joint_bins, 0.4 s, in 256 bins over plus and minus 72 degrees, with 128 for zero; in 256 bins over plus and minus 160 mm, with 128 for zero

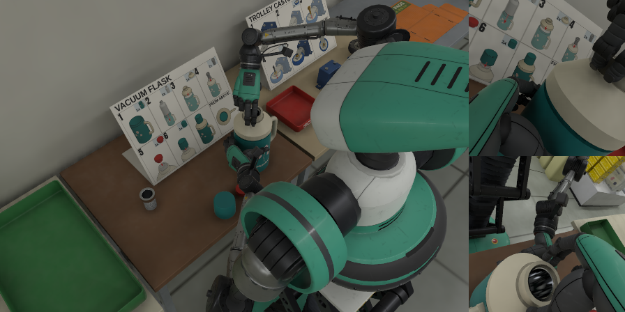R joints 101 35 -113 77 -40 79 79, 460 -115 239, 0 1 -100, -65 76 0, 67, tips 15 5 124, 23 87 126, 7 86 126, -10 41 60, -22 40 54. L joints 11 19 -53 100 -34 -28 133, 452 -97 120, 34 -87 -36, -93 -36 -1, 96, tips 15 14 122, 21 -109 123, 4 -108 125, -12 -104 122, -28 -100 104. Torso joints 356. Base. Camera -174 486 1130, 48 -40 -78, -65 -76 -2

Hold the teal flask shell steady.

125 117 130 116 124 147 105 195 128 125 128 128 130 128 128 132 128 128 127 132 128 128 131 128 128 128 128 128 128 128 245 128 128 128 128 128 128 128 128 128 128 128 128 128 128 128 128 128 128 128
